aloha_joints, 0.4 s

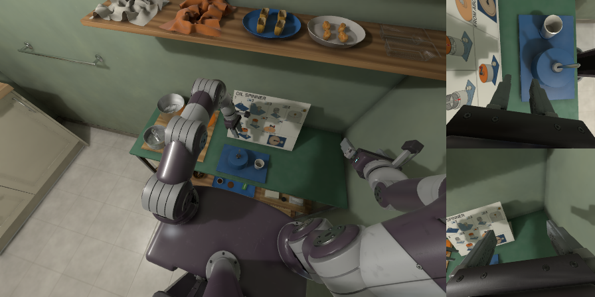R joints 40 -14 31 136 -52 -41 -155, 403 -325 449, 87 -5 -49, -7 -100 -2, 94. L joints 1 66 12 66 33 45 54, 540 111 148, -7 -39 -92, -99 16 1, 36. Torso joints 888. Base. Camera 5 20 927, 46 16 -87, 32 -95 0
[0.019, 1.157, 0.207, 1.156, 0.577, 0.789, 0.949, 0.38, 0.698, -0.251, 0.550, 2.380, -0.908, -0.717, -2.699, 1.00, 0.888, 0.000, 0.000, 0.000]

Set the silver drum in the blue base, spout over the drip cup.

[0.025, 1.159, 0.207, 1.154, 0.577, 0.791, 0.943, 0.38, 0.683, -0.261, 0.551, 2.385, -0.892, -0.709, -2.704, 1.00, 0.888, 0.001, 0.018, -0.003]
